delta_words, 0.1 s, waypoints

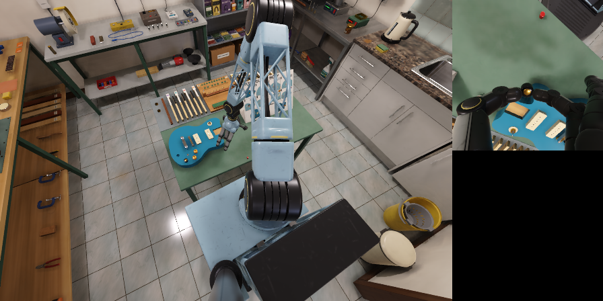R 34 993 678, -2 100 -2, -55 -3 -83, 18, tips 0 -22 158, 30 113 166, 0 19 160, -30 113 166. Camera 1110, 0 87 49, 100 0 0

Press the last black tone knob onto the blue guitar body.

R left 67 near 26 tipaway 0 close 15t500502499i500500500m500497499r500501500
